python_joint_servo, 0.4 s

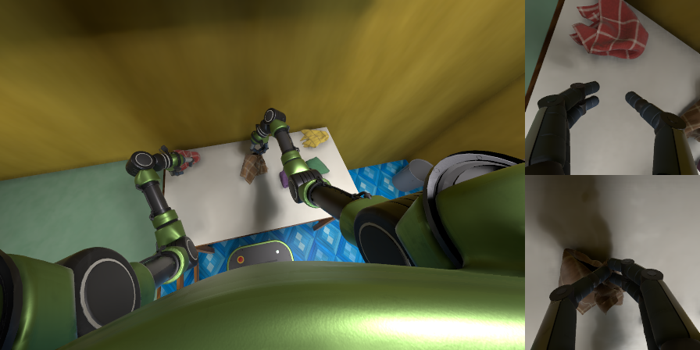R joints -5 30 63 40 -91 93, 639 -104 58, 0 -1 -100, 6 -100 1, 0, tips 0 -12 144, 12 2 145, -12 1 145. L joints 18 7 102 47 -90 97, 573 276 116, 29 -4 -96, 35 -93 14, 36, tips 0 27 146, 12 -26 146, -12 -26 147. Torso joints 647. Base. Head -11 63. Camera 97 -11 853, 44 -9 -89, -19 -98 0
right.servo_j([-0.084, 0.518, 1.107, 0.692, -1.595, 1.625])
right.gripper.move(0.000)
right.move_thumb(0.000, -0.012, 0.144)
right.move_index(0.012, 0.002, 0.145)
right.move_middle(-0.012, 0.001, 0.145)
left.servo_j([0.310, 0.131, 1.782, 0.820, -1.568, 1.687])
left.gripper.move(0.036)
left.move_thumb(0.000, 0.027, 0.146)
left.move_index(0.012, -0.026, 0.146)
left.move_middle(-0.012, -0.026, 0.147)
torso.move(0.647)
base.move(0.000, 0.000, 0.000)
head.move(-0.192, 1.098)

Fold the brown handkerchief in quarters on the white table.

right.servo_j([-0.078, 0.507, 1.146, 0.708, -1.601, 1.658])
right.move_thumb(0.000, 0.008, 0.134)
right.move_index(0.012, -0.014, 0.136)
right.move_middle(-0.012, -0.015, 0.136)
left.servo_j([0.302, 0.138, 1.782, 0.827, -1.569, 1.738])
left.gripper.move(0.037)
left.move_index(0.012, -0.027, 0.147)
left.move_middle(-0.012, -0.027, 0.146)
head.move(-0.193, 1.098)
